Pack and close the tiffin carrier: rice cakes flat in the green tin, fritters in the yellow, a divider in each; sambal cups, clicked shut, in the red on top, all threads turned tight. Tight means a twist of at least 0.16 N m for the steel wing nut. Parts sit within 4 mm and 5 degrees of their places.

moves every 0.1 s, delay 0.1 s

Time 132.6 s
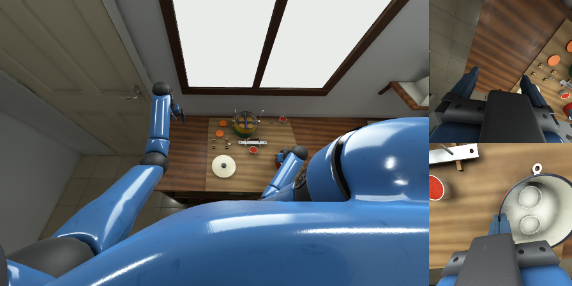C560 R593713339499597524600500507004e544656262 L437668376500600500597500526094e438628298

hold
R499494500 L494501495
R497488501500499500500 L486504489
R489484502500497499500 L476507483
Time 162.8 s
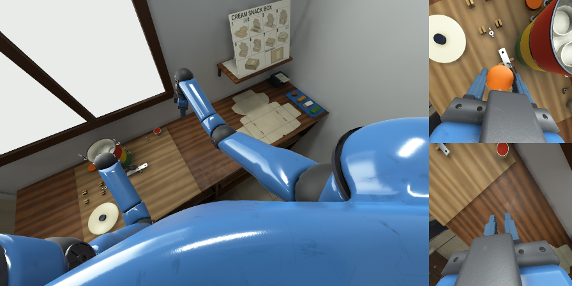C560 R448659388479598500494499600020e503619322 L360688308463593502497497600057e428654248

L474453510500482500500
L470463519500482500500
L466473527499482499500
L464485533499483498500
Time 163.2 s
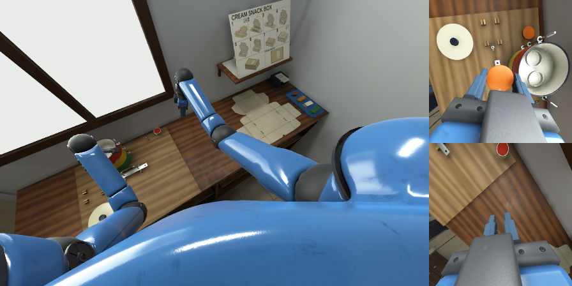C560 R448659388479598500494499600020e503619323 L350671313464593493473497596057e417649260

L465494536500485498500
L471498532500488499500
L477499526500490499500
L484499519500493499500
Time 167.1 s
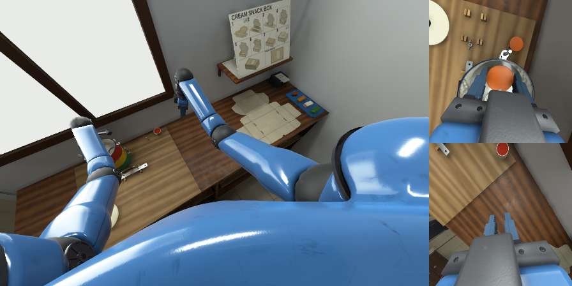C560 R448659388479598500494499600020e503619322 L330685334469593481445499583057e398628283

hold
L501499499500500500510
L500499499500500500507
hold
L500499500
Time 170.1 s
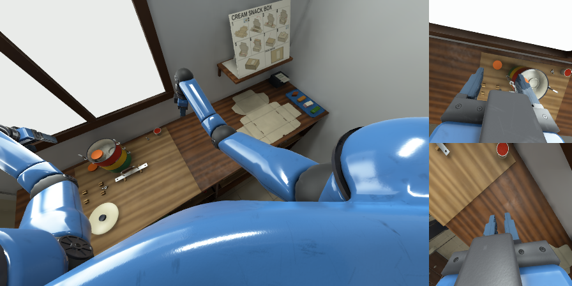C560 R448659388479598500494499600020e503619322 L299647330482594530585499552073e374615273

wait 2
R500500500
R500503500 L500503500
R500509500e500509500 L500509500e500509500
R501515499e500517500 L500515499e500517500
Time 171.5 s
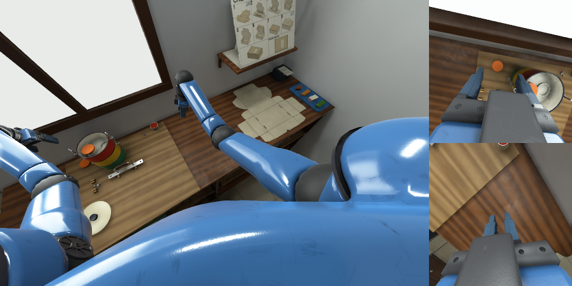C560 R448661388479598500494499600020e504620322 L299649330482594530585499553073e375617272

R500520500e500520500 L500519500e500520500
R500519500e500520500 L500519500e500520500
R500519500e500520500 L500520500e500520500
R500519500e500520500 L500520500e500520500
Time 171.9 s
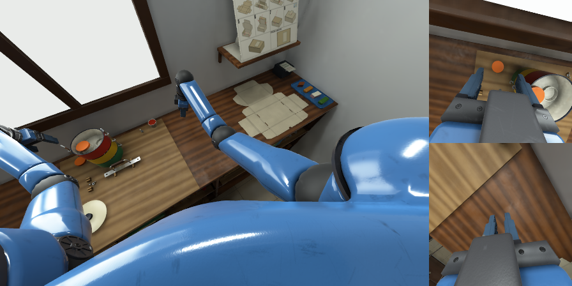C560 R448661388479598500494499600020e504620322 L299649330482594530585499553073e375617272

R500520499e500521500 L501519500e500520500
R500519499e500520500 L500518500e500520500
R500517500e500519500 L500517500e500519500
R500512500e499517501 L500512499e499517501
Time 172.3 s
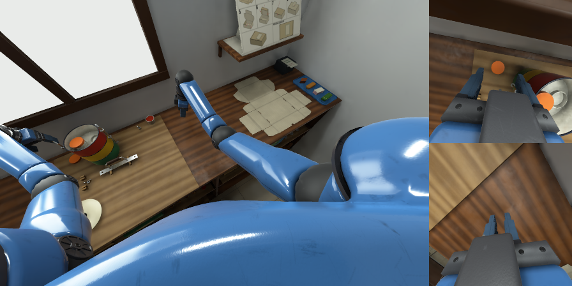C560 R448661388479598500494499600020e503620322 L299649330482594530585499552073e375617273

hold
hold
hold
hold
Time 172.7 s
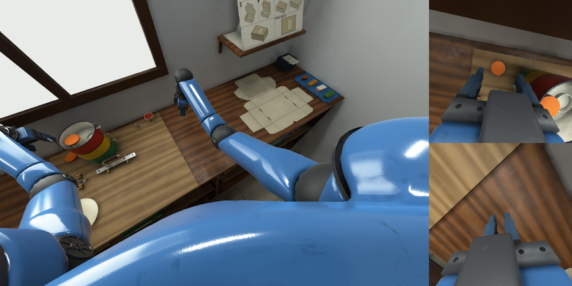C560 R448660388479598500494499600020e503619322 L299647330482594530585499553073e374615273

L501501500
L500502500
L499506498
L497513494
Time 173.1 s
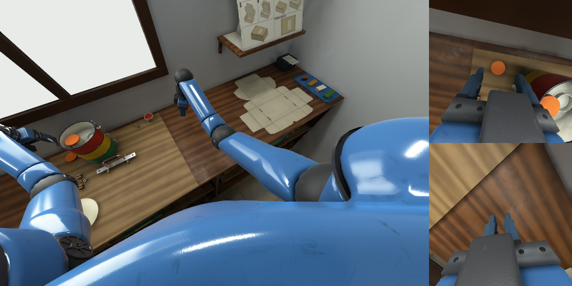C560 R448660388479598500494499600020e503619322 L299648330482594530585499552073e375616272

L497525492
L497536493
L499541499499499500500
L502540505
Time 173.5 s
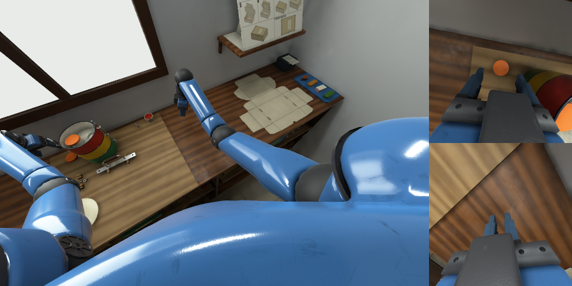C560 R448660388479598500494499600020e503619323 L298658328483594530585499552073e375618271

L504530507500500501500
L504520506
R501500500 L503510504
hold
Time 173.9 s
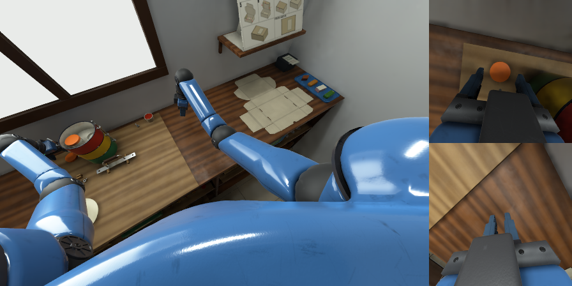C560 R448660388479598500494499600020e503619322 L299673330482594529585500553073e377620271

hold
hold
L499505500
L498511500
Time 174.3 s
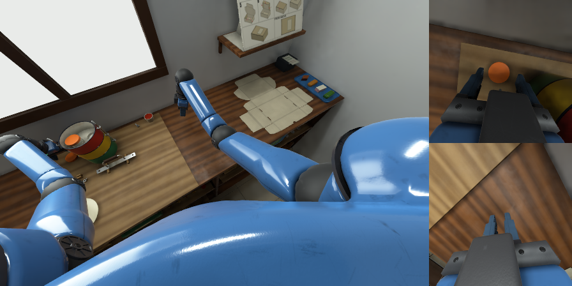C560 R448660388479598500494499600020e503619322 L299674331482594529585500553073e377620271

L498515501
L498516501
L499514501
L499510501
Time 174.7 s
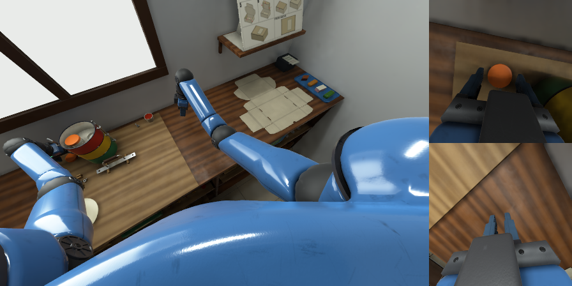C560 R448660388479598500494499600020e503619322 L298681331482594529585500553073e376618272

L500506501
hold
hold
L500499500500500500460
L500499500500500500460
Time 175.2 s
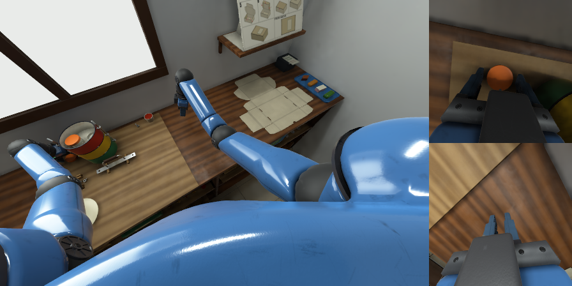C560 R448660388479598500494499600020e503619322 L298682331482594529585500553073e376617272

L500500500500500500460
L500500499
L500499499500500500460
L500500500500500500490
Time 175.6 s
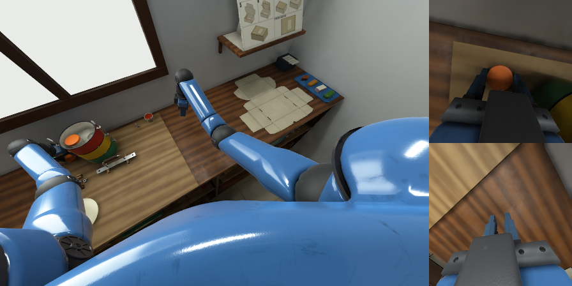C560 R448660388479598500494499600020e503619322 L298682331482594529585500553057e376617272

L500500500500500500490
L500499500500500500490
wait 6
L500492500
L500483500500501500500
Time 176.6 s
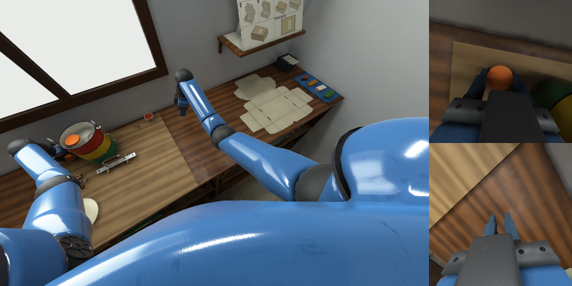C560 R448660388479598500494499600020e503619322 L298681331482594529585500553057e376617272

L501474500500503500500
L501465500500504500500
L501455500500505500500
L500447500500506499500
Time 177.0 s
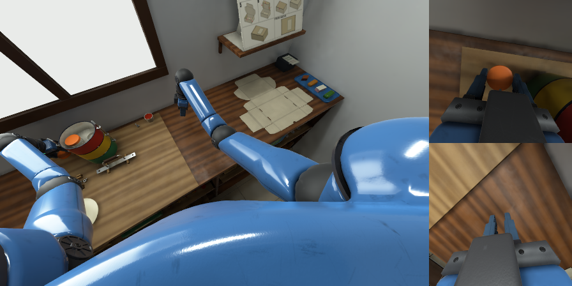C560 R448660388479598500494499600020e503619322 L298666331483594530588501548057e376617272

L501443500500507499500
L503442502500507500500
L509447507500507500500
L518454513500508500500
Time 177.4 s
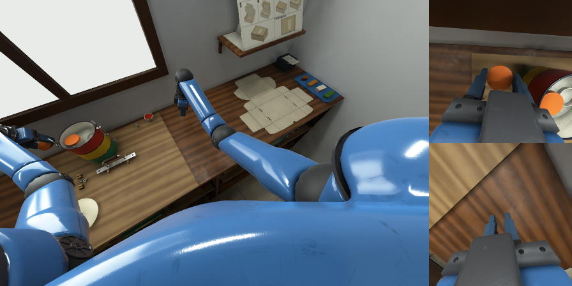C560 R448660388479598500494499600020e503619323 L300642333486594532592500539057e373611274

L529467520500508499500
L538479526500508499500
L544489532500507500500
L547495534500507500500
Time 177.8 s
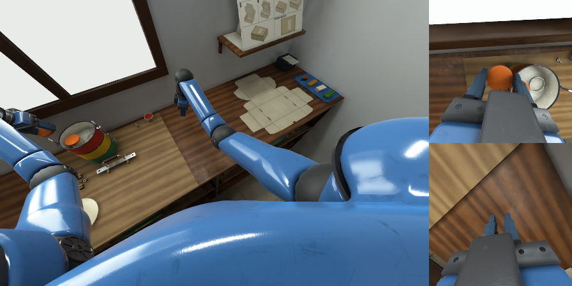C560 R448660388479598500494499600020e503619323 L313632342490594533596500529057e375611279

L548498534500507500500
L548499533500507499500
L548498533500507499500
L548498533500507500500
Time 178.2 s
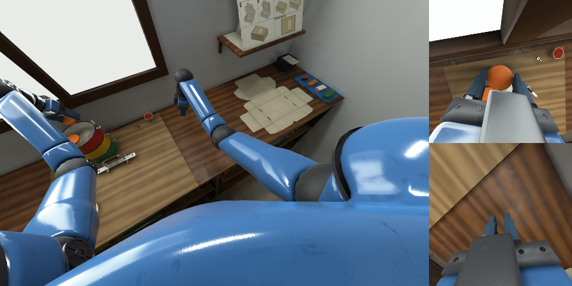C560 R448660388479598500494499600020e503619322 L336631359494594534598500517057e387615288

L548498534500507500500
L548498534500507500500
L548498534500507500500
L547498533500506500500
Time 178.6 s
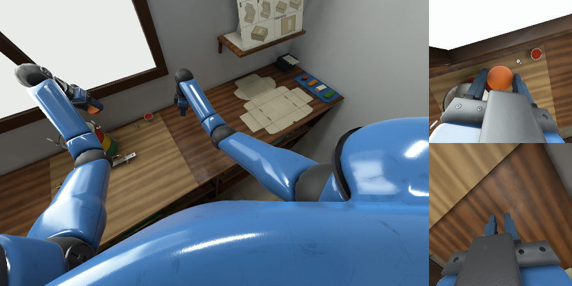C560 R448660388479598500494499600020e503619322 L357630374497594534600500507057e397615296

L547498533501506500500
L548498533501507499500
L547502532500508499500
L544507530500508500500
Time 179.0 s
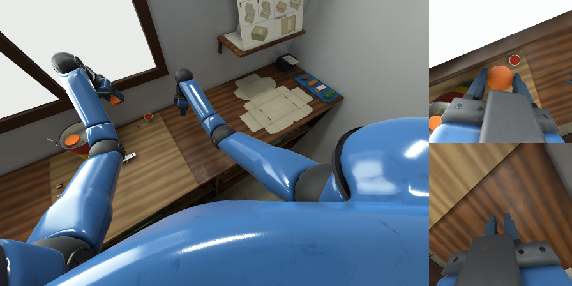C560 R448660388479598500494499600020e503619322 L378630389501594534600500496057e407612304

L536519525501507500500
L527530518501507500500
L515543510500507500500
L507551504500507500500
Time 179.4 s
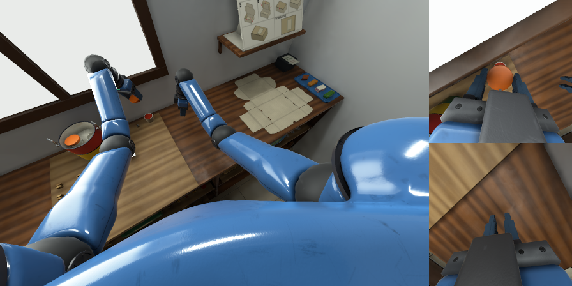C560 R448660388479598500494499600020e503619322 L390643397505594533599500486057e413612306

L502550501501506500500
L500542500501505500500
L500530499500503500500
L500519499500502500500
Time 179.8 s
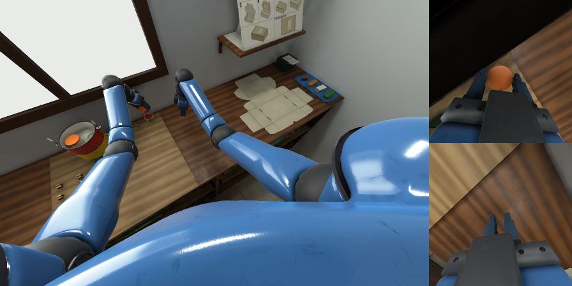C560 R448660388479598500494499600020e503619322 L391661398508594533598500478057e414616303

L500509499
hold
hold
L500505499
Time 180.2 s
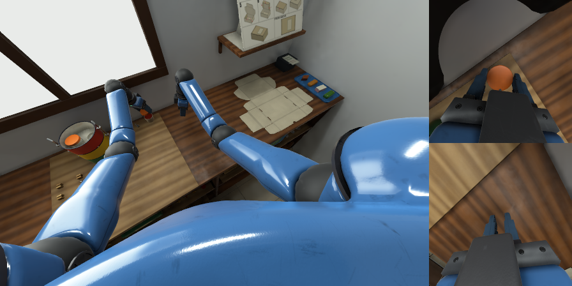C560 R448660388479598500494499600020e503619322 L391664398508594533597500477057e414617303

L500511499
L500514499
L499515500
L499514500499500501500
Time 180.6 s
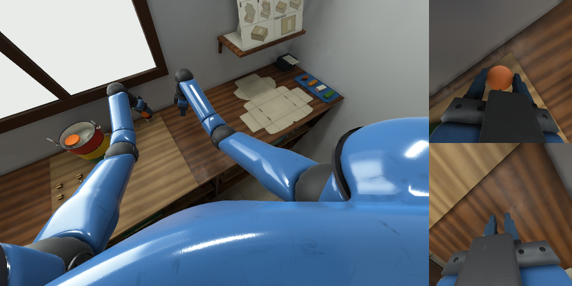C560 R448660388479598500494499600020e503619322 L391670397508594533597500477057e414617303

L500510500
L501505500
hold
hold
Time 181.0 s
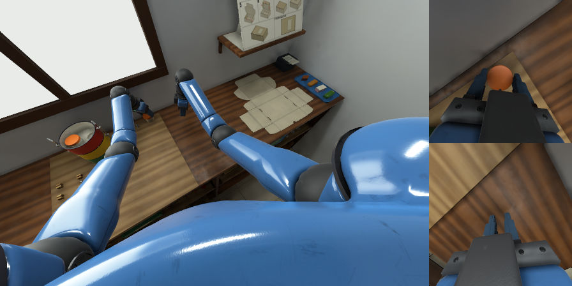C560 R448660388479598500494499600020e503619322 L391673397507594532597500477057e414617303

hold
L500502499
L500504499
L500505500500500499500
L500506500
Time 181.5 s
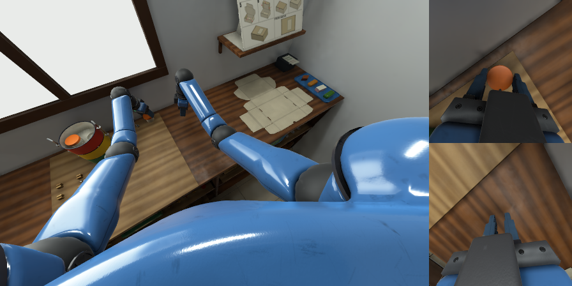C560 R448660388479598500494499600020e503619323 L391674398508594533597500477057e414617303

L500507499
L500508499
L500508500500500500500
L500509499
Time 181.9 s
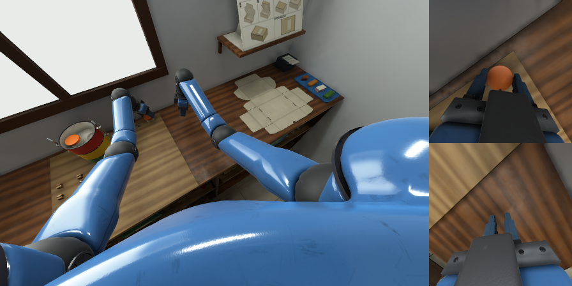C560 R448660388479598500494498600020e503619323 L391675398508594533597500477057e413617304

L500512499
L500514499
L500517499
L500518498
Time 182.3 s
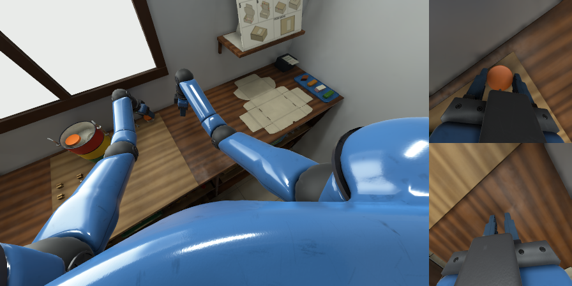C560 R448660389479598500494498600020e503619323 L391676399508594534597500477057e413617304

L500521498
L500523498
L500526498
L500527498
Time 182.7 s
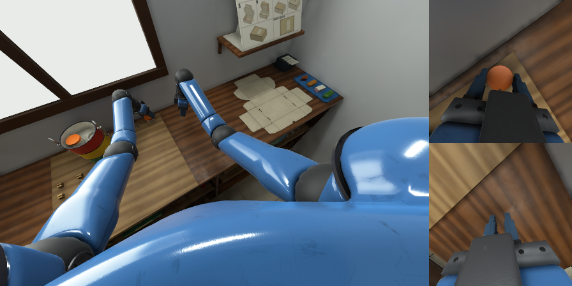C560 R448659389478598501494498600020e502619324 L390676400508593535597501477058e412616305

L500526498
L498504504499500500500
hold
R498502503
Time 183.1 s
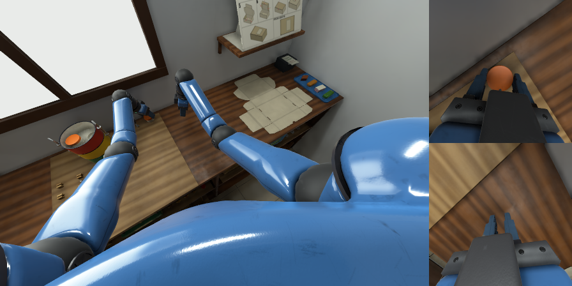C560 R448660388479598500494499600020e503619322 L391676399508593535597501477057e413616303

hold
L501504498500500500500
hold
L500504499
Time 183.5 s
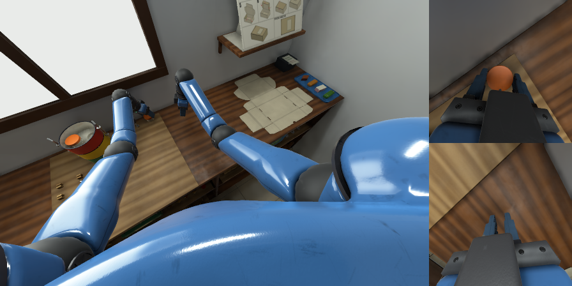C560 R448660389479598500494498600020e503619323 L390676400508593536597501477057e413616304

hold
L500501499
L500496498
L501492495
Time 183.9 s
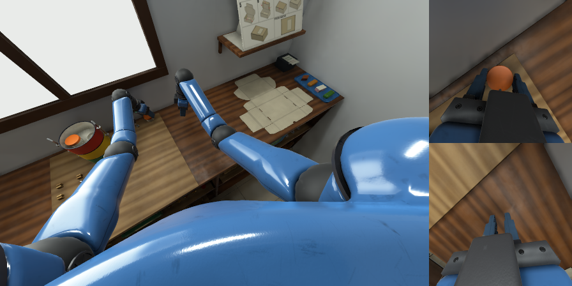C560 R448660388479598500494499600020e503619322 L391676399508593535597500477057e413617303

L503491490
L505494482
L508496474
L509497470
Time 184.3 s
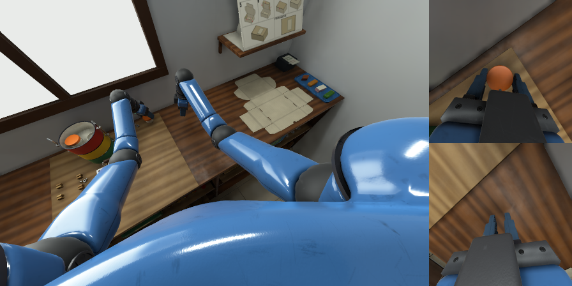C560 R448660388479598500494499600020e503619322 L393673391508593535597501477057e416626296

L509498471
L507498476
L505499482
L503499490
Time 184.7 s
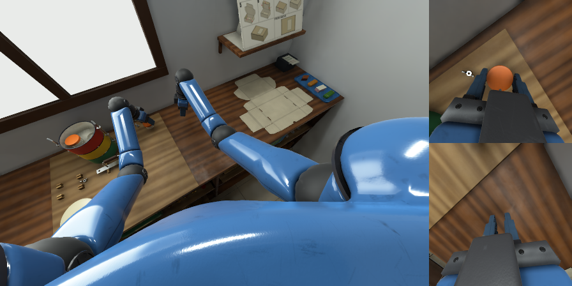C560 R448660388479598500494499600020e503619323 L396672381508593535597501477057e419635287

L502500496
hold
L500500500
hold
hold
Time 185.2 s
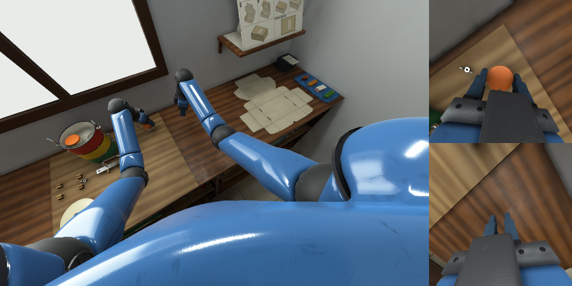C560 R448660388479598500494499600020e503619322 L396672380508593535597500477057e419636286

hold
R500497500e500497500 L500496500e500497500
R500492500e500492500 L500491500e500492500
R500486499e500486500 L500486500e500486500
R501481499e500482500 L501481499e500482500
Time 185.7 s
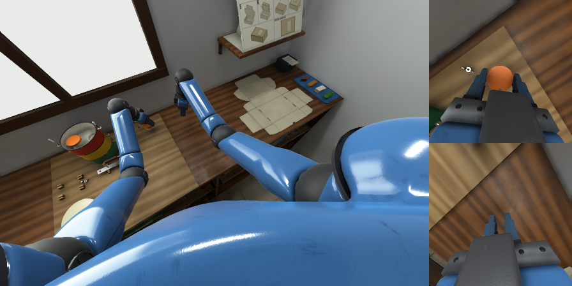C560 R448660388479598500494499600020e503619322 L396672380508593535597500477057e419636286

R501477499e500480500 L501477499e500480500
R500474500e500479501 L500474499e500479501
R500477500e500479501 L500477500e499480501
R500480500e500480500 L500480500e500480500
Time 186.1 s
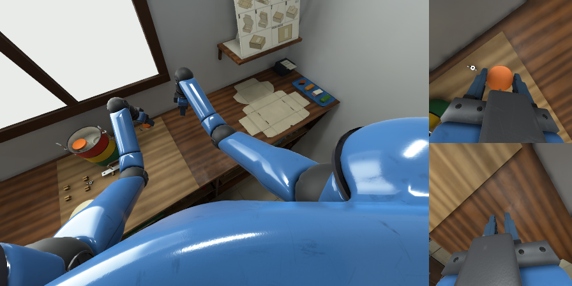C560 R448658388479598500494498600020e503618323 L396670380508593535597500477057e419635287

R500480499e500480500 L500480500e500480500
R500479499e500480500 L500478500e500480500
R500480499e500480500 L500480499e500480500
R500480500e500480500 L500480499e500480500
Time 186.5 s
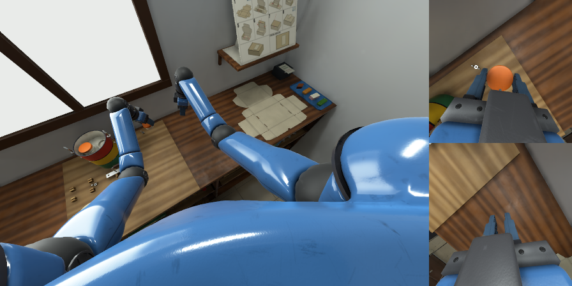C560 R448658388479598500494499600020e503619323 L396670380508593535597500477057e419635287

R500481500e500480500 L500480500e500480500
R501480500e500480500 L500479500e500480500
R501479500e500480500 L500479500e500480500
R500479500e500480500 L501479500e500480500
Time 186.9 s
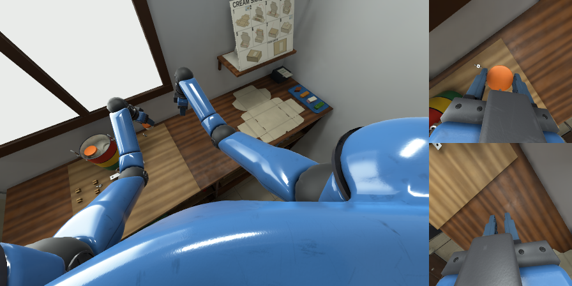C560 R449658388479598500494499600020e503620323 L396670380508593535597500477057e419637286

R500480499e500480500 L501480500e500480500
R500480499e500480500 L500480499e500480500
R500480500e500480500 L500480499e500480500
R500480500e500480500 L500480499e500480500
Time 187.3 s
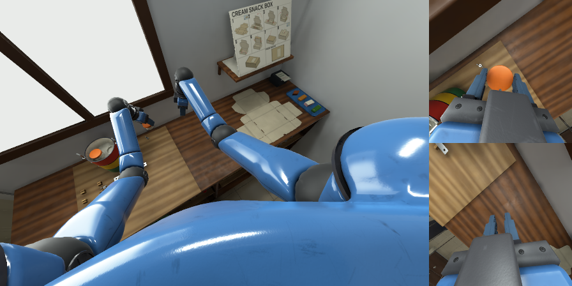C560 R448658388479598500494499600020e503619323 L396671380508593535597500477057e419635287

R500479500e500480500 L500479500e500480500
R500481499e500481500 L500480500e500480500
R500484499e500481499 L500484500e500481499
R500489500e501485499 L500489500e500484499
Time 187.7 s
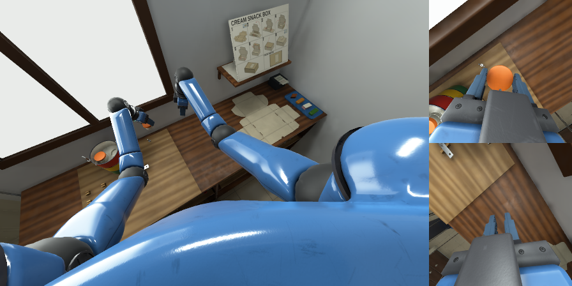C560 R448659388479598500494499600020e503620323 L396671380508593535597500477057e419637286

R501495500e501492500 Le500492499
hold
hold
L500498500
